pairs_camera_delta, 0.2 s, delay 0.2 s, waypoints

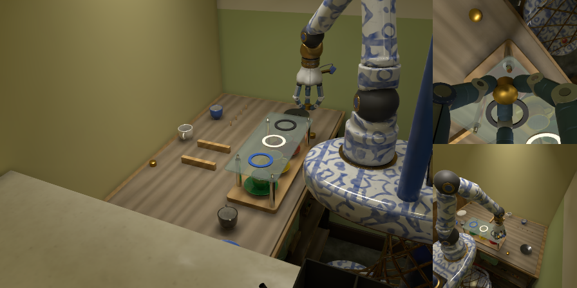R 324 -138 1374, 7 84 54, -17 54 -82, 20, tips 0 -18 146, 16 9 146, -15 9 145. Base. Camera 839, -7 -84 -53

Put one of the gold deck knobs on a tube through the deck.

position x=+5 y=+4 z=-2 rotation rx=-0.3 ry=+0.2 rz=-0.1 grip=-14 thumb thumb_x=+0 thumb_y=+14 thumb_z=-7 index index_x=-17 index_y=-11 index_z=-10 middle middle_x=+17 middle_y=-9 middle_z=-9 | base forward=+0 left=+0 turn_left=+0.0
